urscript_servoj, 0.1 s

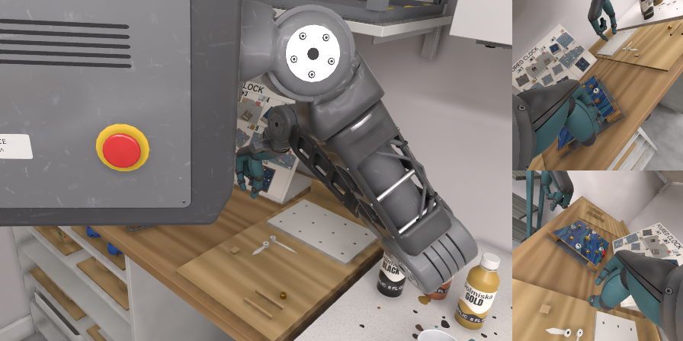R joints -14 39 -5 130 39 -68 -3, 404 -240 1032, 0 0 -100, 86 50 0, 13, tips 15 27 124, 15 67 125, 6 43 74, -10 40 66. L joints 75 46 -107 108 69 -30 1, 453 72 1005, 1 0 -100, -39 92 0, 0, tips 21 -44 80, 18 -46 124, 7 -44 74, -10 -40 66. Torso joints 622. Base. Camera -470 -133 1522, 89 -12 -45, -11 -99 6
servoj([-0.2505, 0.6815, -0.0793, 2.2644, 0.6852, -1.1845, -0.0446]) # right
rq_move(221) # right
set_thumb([0.015, 0.027, 0.124]) # right
set_index([0.015, 0.067, 0.125]) # right
set_middle([0.006, 0.043, 0.074]) # right
set_ring([-0.010, 0.040, 0.066]) # right
servoj([1.3146, 0.7987, -1.8720, 1.8857, 1.2071, -0.5282, 0.0226]) # left
rq_move(255) # left
set_thumb([0.021, -0.044, 0.080]) # left
set_index([0.018, -0.046, 0.124]) # left
set_middle([0.007, -0.044, 0.074]) # left
set_ring([-0.010, -0.040, 0.066]) # left
set_torso([0.622])
set_base([0.000, 0.000, 0.0000])

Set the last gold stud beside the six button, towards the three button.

servoj([-0.2625, 0.6965, -0.0539, 2.2603, 0.7122, -1.1767, -0.0584]) # right
set_index([0.015, 0.066, 0.125]) # right
set_ring([-0.010, 0.041, 0.065]) # right
servoj([1.3096, 0.7895, -1.8640, 1.8782, 1.2018, -0.5153, 0.0268]) # left
set_index([0.017, -0.048, 0.124]) # left
set_ring([-0.010, -0.040, 0.067]) # left
